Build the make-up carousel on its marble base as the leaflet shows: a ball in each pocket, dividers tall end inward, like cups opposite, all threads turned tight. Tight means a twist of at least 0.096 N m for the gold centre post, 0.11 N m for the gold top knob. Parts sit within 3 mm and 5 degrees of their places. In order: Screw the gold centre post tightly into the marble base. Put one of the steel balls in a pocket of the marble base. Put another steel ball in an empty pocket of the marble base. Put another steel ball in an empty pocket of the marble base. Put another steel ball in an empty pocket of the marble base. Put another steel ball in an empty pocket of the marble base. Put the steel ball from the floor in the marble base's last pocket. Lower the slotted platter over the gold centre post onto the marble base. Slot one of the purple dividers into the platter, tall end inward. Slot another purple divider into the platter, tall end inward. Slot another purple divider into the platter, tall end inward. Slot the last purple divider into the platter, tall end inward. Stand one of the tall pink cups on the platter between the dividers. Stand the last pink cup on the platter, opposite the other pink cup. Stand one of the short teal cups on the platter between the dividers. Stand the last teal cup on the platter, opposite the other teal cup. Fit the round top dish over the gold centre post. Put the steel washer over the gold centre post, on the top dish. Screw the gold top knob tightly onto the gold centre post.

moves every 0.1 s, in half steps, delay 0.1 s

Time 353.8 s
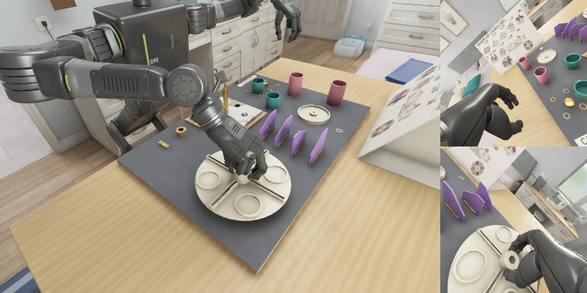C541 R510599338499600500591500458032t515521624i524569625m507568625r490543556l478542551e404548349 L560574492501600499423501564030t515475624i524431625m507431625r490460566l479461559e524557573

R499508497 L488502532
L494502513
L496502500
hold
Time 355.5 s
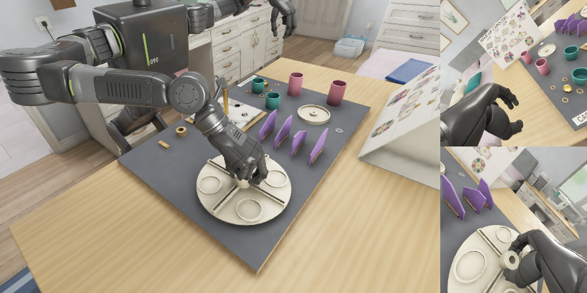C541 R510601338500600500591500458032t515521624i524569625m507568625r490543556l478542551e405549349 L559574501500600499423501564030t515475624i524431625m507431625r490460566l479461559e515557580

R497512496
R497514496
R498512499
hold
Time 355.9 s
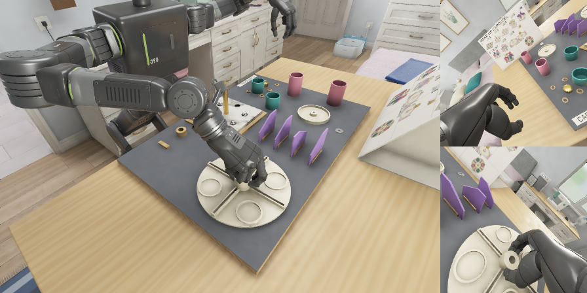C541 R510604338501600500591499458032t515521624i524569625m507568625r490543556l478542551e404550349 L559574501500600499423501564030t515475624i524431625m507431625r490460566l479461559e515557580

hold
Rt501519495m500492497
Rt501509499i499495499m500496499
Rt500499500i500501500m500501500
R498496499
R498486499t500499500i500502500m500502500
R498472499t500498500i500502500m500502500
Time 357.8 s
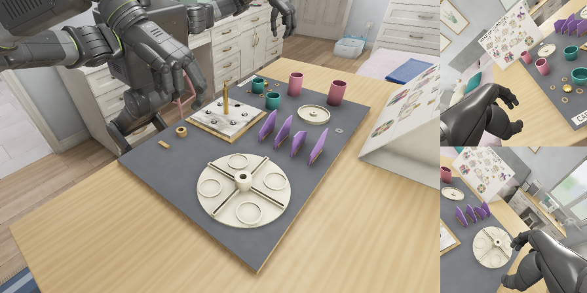C541 R480557349501600499591499458058t515510624i524583626m507583626r490541565l478540558e377537353 L559574501500600499423501564030t515475624i524431625m507431625r490460566l479461559e515557580

R387444533
R393446532e473472518
R408454528
R425464521501502503500
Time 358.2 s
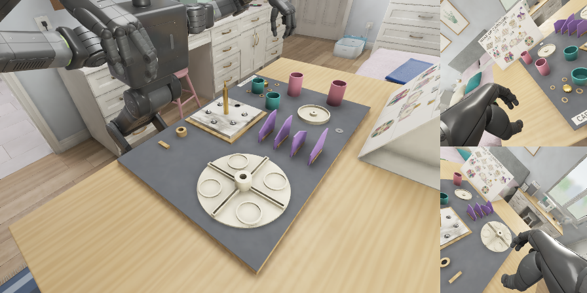C541 R456544357501600499591498458058t515510624i524583626m507583626r490541566l478540559e362540357 L558574501500600499424501564030t515475624i524431625m507431625r490460566l479461559e515557580

R449476513
R469486505
R485494499
R496500496
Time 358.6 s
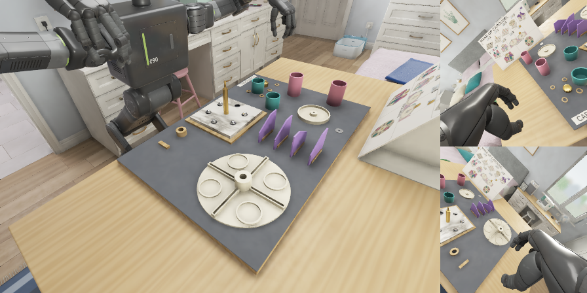C541 R446539360500600499590499457058t515510624i524583626m507583626r490541566l478540559e356541359 L558574501500600499423501564030t515475624i524431625m507431625r490460566l479461559e515557580

hold
hold
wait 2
R502502492
hold
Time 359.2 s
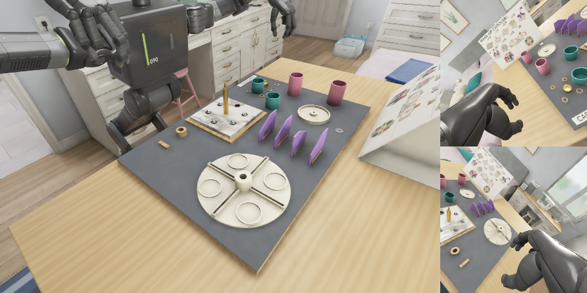C541 R446539361500600499590500457058t515510624i524583626m507583626r490541566l478540559e356541359 L558574501500600499423501564030t515475624i524431625m507431625r490460566l479461559e515557580

hold
hold
hold
B493502500
B480505500
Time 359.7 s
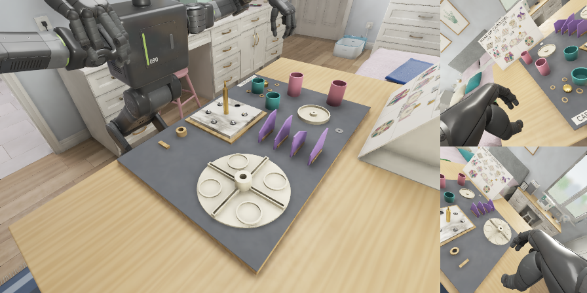C541 R446539360500600500590500457058t515510624i524583626m507583626r490541566l478540559e356541359 L558574501500600499423501564030t515475624i524431625m507431625r490460566l479461559e515557580

B466508500
R489496508 B455511500
B449513500
B450512500
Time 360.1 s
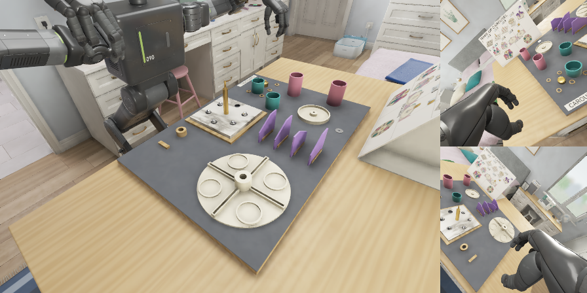C541 R441540367500600500590500457058t515510624i524583626m507583626r490541566l478540559e348541370 L553575509500600500424500564030t515475624i524431625m507431625r490460566l479461559e507557591

B457510500
B468508500
B483505500
hold
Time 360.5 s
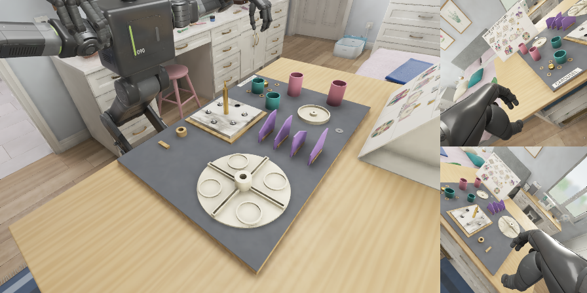C541 R426539387500600499590499457058t515510624i524583626m507583626r490541566l478540559e337541385 L539574528501600499423501564030t515475624i524431625m507431625r490460566l479461559e497557606

hold
hold
hold
hold
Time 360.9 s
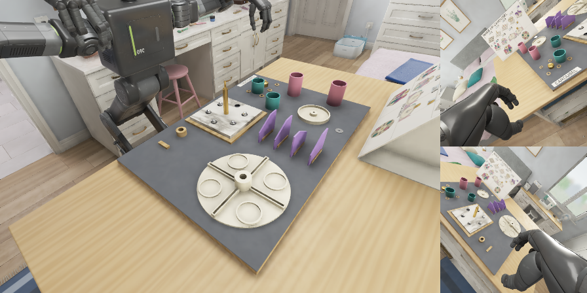C541 R427540386500600500590500457058t515510624i524583626m507583626r490541566l478540559e337541386 L540575527500600499424500564030t515475624i524431625m507431625r490460566l479461559e496557607

hold
hold
hold
hold
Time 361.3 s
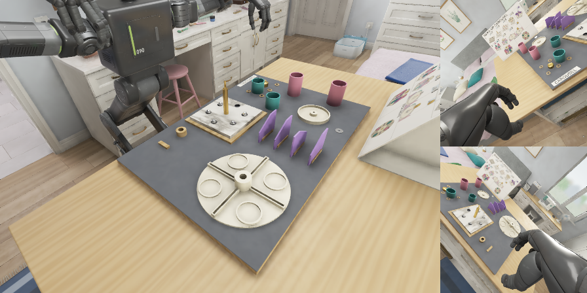C541 R427539387500600499590499457058t515510624i524583626m507583626r490541566l478540559e337541386 L539574529500600499423501564030t515475624i524431625m507431625r490460566l479461559e496557607

hold
R496504498 L496502498500500500500
L494512504
L490528511502498501500
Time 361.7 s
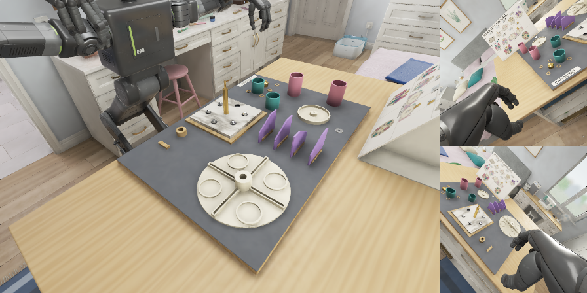C541 R427539387500600500590500457058t515510624i524583626m507583626r490541566l478540559e337541386 L539574529500600499423501564030t515475624i524431625m507431625r490460566l479461559e496557607

L483554521504498504500
L477576533507496508500
L473592540508496511500
L471602541508494511500
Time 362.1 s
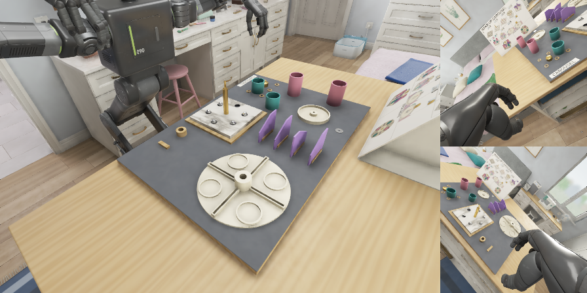C541 R426540387500600500590500457058t515510624i524583626m507583626r490541566l478540559e336542386 L537584534499600501422498563030t515475624i524431625m507431625r490460566l479461559e487556613

L472608538507494512500e424490532
L473610531509494513500e445494522
L477612524509494513500
L478614518511492514500
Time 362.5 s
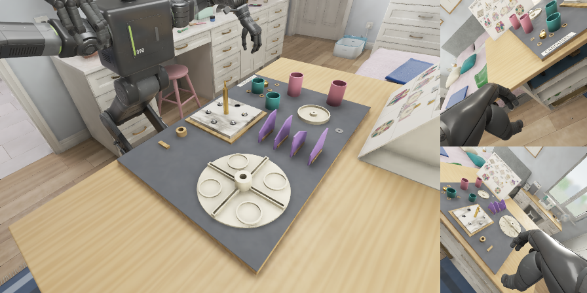C541 R426540387500600499590500457058t515510624i524583626m507583626r490541566l478540559e336542386 L531604543491599506420489559030t515475624i524431625m507431625r490460566l479461559e475554618

L479616510511492514500
L480618504509492513500
L481620497506494510500e534506486
L481622493506494505500e538516486
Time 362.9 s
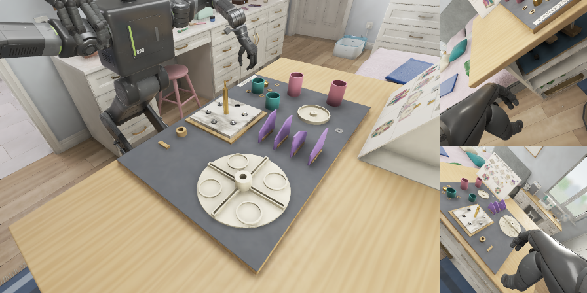C541 R426540387500600499590500457058t515510624i524583626m507583626r490541566l478540559e336542386 L527627547481598511419478554030t515475624i524431625m507431625r490460566l479461559e477552617

L480622486504494502500
L481622484500492500500
L481622484499492497500
L479622483499492497500
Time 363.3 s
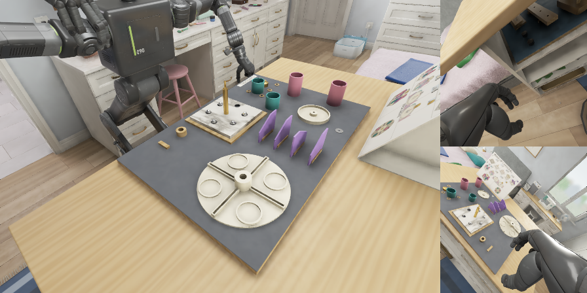C541 R426540387500600499590500457058t515510624i524583626m507583626r490541566l478540559e336542386 L525647547479597513417475550030t515475624i524431625m507431625r490460566l479461559e487557613

L479622479499494497500
L480620477501494498500
L480620472501494498500
L479618470499492497500
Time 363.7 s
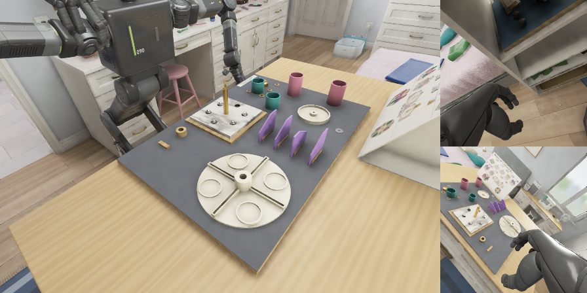C541 R426540387500600499590500457058t515510624i524583626m507583626r490541566l478540559e336542386 L521673543480597511414477545030t515475624i524431625m507431625r490460566l479461559e502564602

L478616464499492497500
L478612463499492497500
L478612458499494497500
L477610455498494499500
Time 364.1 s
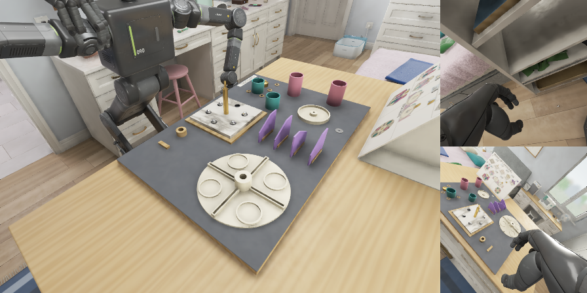C541 R426540387500600499590500457058t515510624i524583626m507583626r490541566l478540559e336542386 L518694538480597510412478541030t515475624i524431625m507431625r490460566l479461559e513580585

L477608453499494497500e494594430
L475608452499494497500e484594429
L476608450499494497500e471594432
L477606451499494497500e459592435
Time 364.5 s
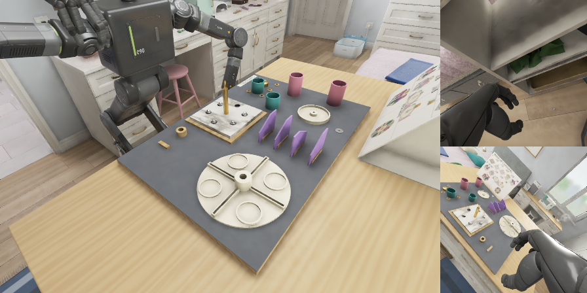C541 R426540387500600499590500457058t515510624i524583626m507583626r490541566l478540559e336542386 L513716530480598508410478538030t515475624i524431625m507431625r490460566l479461559e513598570

L478596458
L480582463501496498500
L486560473
L492538480
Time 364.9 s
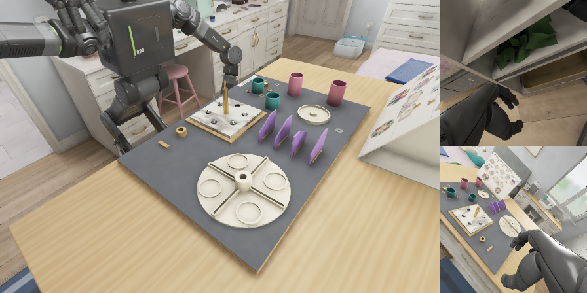C541 R426540387500600500590500457058t515510624i524583626m507583626r490541566l478540559e336541386 L508738521480598508409479535030t515475624i524431625m507431625r490460566l479461559e505615556

L496518489
hold
hold
hold
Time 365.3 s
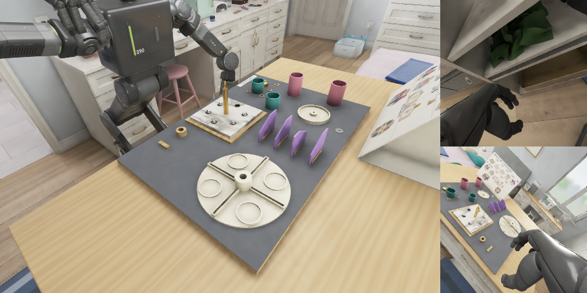C541 R426540387500600500590500457058t515510624i524583626m507583626r490541566l478540559e336541386 L507743519480598508408479534030t515475624i524431625m507431625r490460566l479461559e501619553

hold
hold
L504498497
hold
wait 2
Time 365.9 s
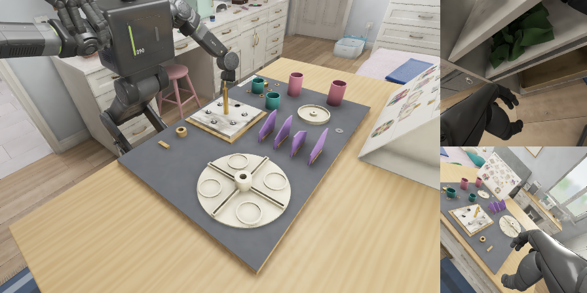C541 R426540387500600500590500457058t515510624i524583626m507583626r490541566l478540559e336541386 L508743519481598508408479534030t515475624i524431625m507431625r490460566l479461559e502619553

R498504495 L499502497
R500510496e545476486 L496508498e488516525
R501524494e555498478 L494522499e476536544
R504540493e564520469 L495536502e471554555
R504552493502500501500e567534468 L497548501500500500500e467566548
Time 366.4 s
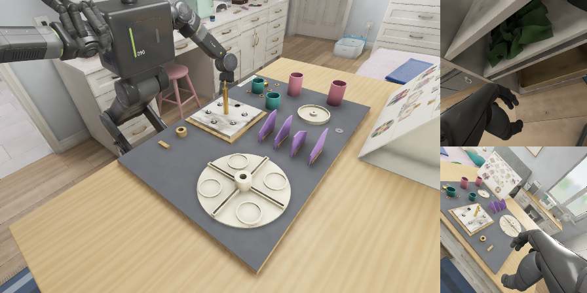C541 R426542387500600499590500457058t515510624i524583626m507583626r490541566l478540559e338544385 L507745519481598508408479534030t515475624i524431625m507431625r490460566l479461559e500622556

R502562492e566542466 L499558502e463572539
R501562494e565540468 L497558501e467570531
R501556494e567536468 L497552501500500500500e476562526
R500550496e570532468 L498546499e484558523
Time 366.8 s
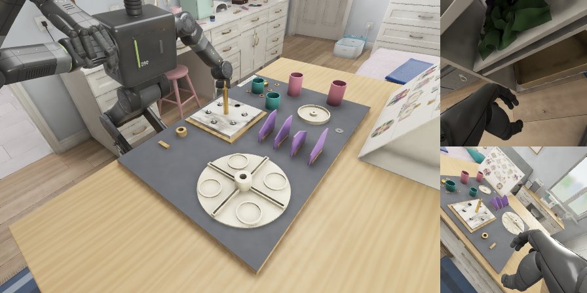C541 R427554387500600500590500457058t515510624i524583626m507583626r490541566l478540559e341558382 L507757519480598508409478534030t515475624i524431625m507431625r490460566l479461559e493636563

R501548494502500501500e572532467 L498546499e486556520
R500550496e572532467 L498546499e487556518
R500550496e575532466 L499546497e487556518
R500548496e578534465 L498544499e488556519
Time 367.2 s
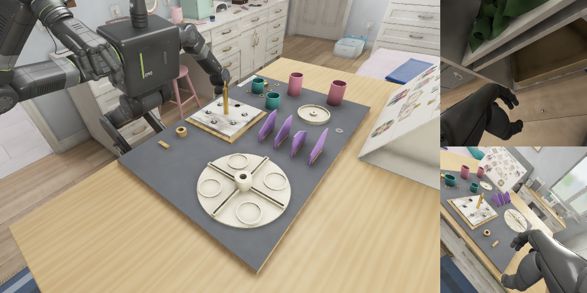C541 R428563386499600500590501457058t515510624i524583626m507583626r490541566l478540559e345570378 L506766520480598508409478534030t515475624i524431625m507431625r490460566l479461559e490647567

R500550496e581536462 L498544499e487556518
R497548496e584536461 L501544498e485554517
R496550498e587536460 L502544496e479558514
R496546498e586532462 L501542494e474558516
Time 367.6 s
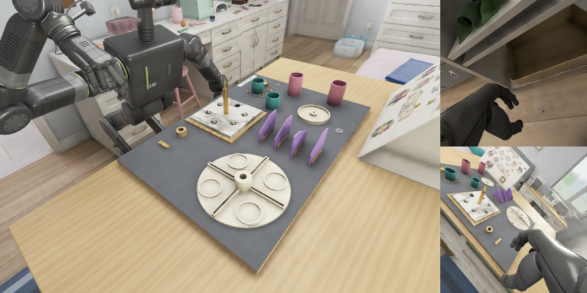C541 R428571386499600500590501457058t515510624i524583626m507583626r490541566l478540559e350582375 L507774520480598509409478534030t515475624i524431625m507431625r490460566l479461559e488658570

R495538497e581522467 L503534495498500499500e477554520
R494524499501498498500e577504471 L504522496e476544522
R493508501 L504506496499500497500e475526514
L502500496
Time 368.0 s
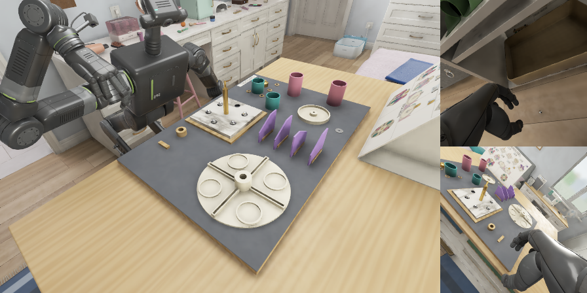C541 R427577387500600500590500457058t515510624i524583626m507583626r490541566l478540559e355592371 L508781519480598508409478534030t515475624i524431625m507431625r490460566l479461559e483669574

R494502499500500500500
hold
hold
R501506494 L498504499
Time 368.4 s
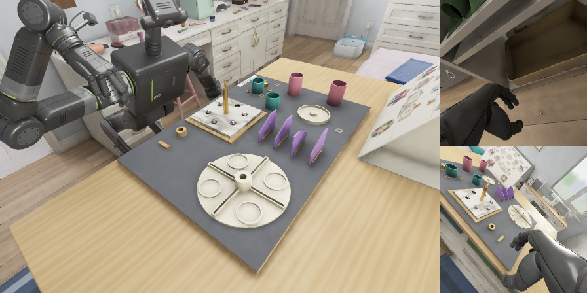C541 R426576387500600499590499457058t515510624i524583626m507583626r490541566l478540559e356592371 L508780518481598508408479534030t515475624i524431625m507431625r490460566l479461559e480670574

R504496491499500493500e546466489 L496512498
R509482487494498486500e538464492 L495524497498500499500
R515462478488498470500e529466495 L492544494
R520448472481498457500 L492564494
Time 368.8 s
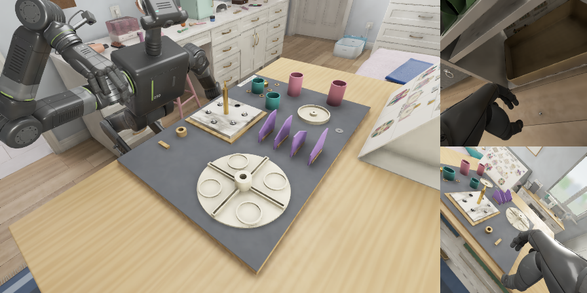C541 R428575386504600497590495457058t515510624i524583626m507583626r490541566l478540559e354592371 L508783518481598507408479534030t515475624i524431625m507431625r490460566l479461559e479671573

R522442469480500450500 L493576492499498497500
R521448470481500453500 L490578493
R516460477486500464500 L489572490499500497500
R511476483491498478500 L493560492
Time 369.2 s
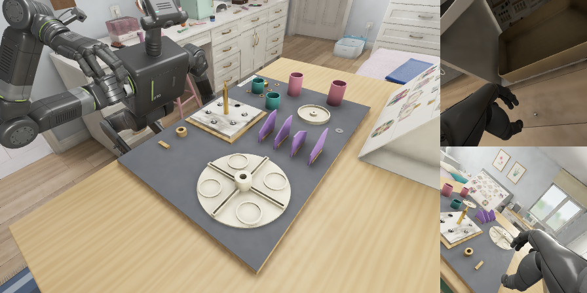C541 R434562380536592483583460460058t515510624i524583626m507583626r490541566l478540559e350593373 L506798516482598506408481534030t515475624i524431625m507431625r490460566l479461559e473679561

R505492489 L492542494499500497500
L491524496
L492508498500500500500
R497506496500500500500
